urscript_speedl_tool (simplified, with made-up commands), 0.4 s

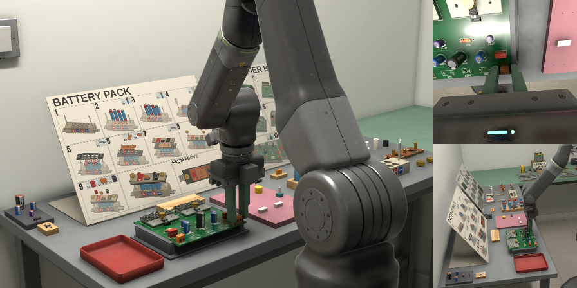R 36 494 1230, 0 100 0, 76 0 65, 22. Base. Camera 529, 0 27 96, 100 1 0

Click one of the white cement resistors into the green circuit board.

speedl(in_tool([0.013, 0.042, -0.087, 0.00, 0.00, 0.00]), a=5)
rq_move(204)
set_base([0.000, 0.000, 0.000])
